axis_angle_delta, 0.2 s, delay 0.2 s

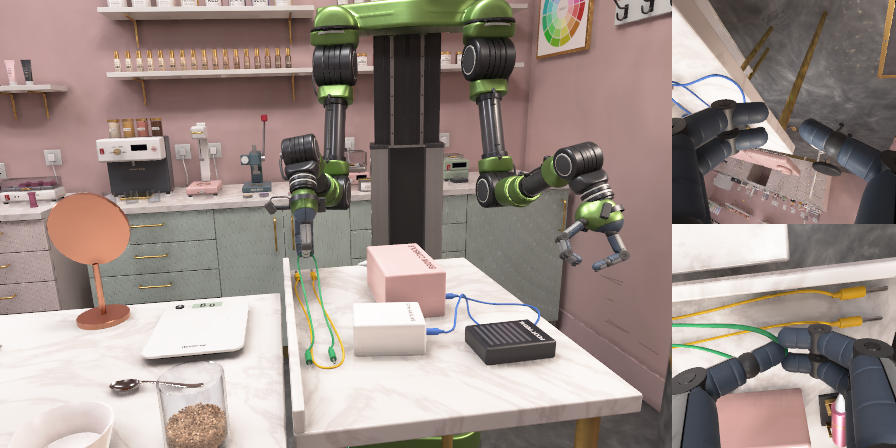R 555 -267 87, -2 -2 -100, -98 -19 3, 0, tips 0 -8 129, 12 4 131, -12 4 131. L 600 314 71, 43 -36 -83, 25 93 -28, 24, tips 0 21 130, 12 -20 131, -12 -20 131. Base. Camera 1537 -113 401, -97 -8 -24, -8 100 -3

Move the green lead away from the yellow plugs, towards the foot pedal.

right position: 0.3 0.1 1.1; rotation: -0.67 -0.74 0.01 1.1; thumb: 0.0 0.6 -0.3; index: 0.0 -0.5 -0.3; middle: 0.0 -0.5 -0.3
left position: 0.0 0.0 0.0; gripper: 2.3; thumb: 0.0 0.0 0.0; index: 0.0 0.1 0.0; middle: 0.0 0.0 0.0
base: 0.0 0.0 0.0
